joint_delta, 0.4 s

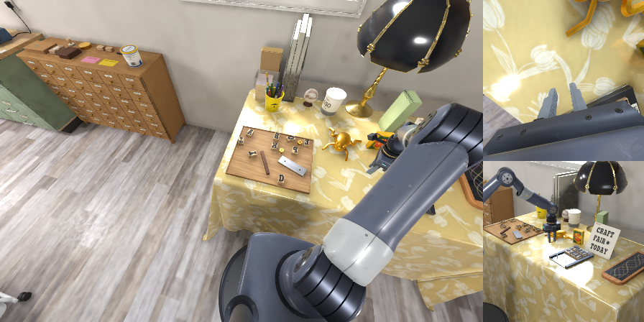R joints 28 60 63 0 56 -97, 563 -268 67, 1 0 -100, 93 -35 1, 27. Torso joints 498. Base. Camera 10 171 751, 54 15 -83, 26 -96 0

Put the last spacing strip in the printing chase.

R391427657505420728500 B500500500
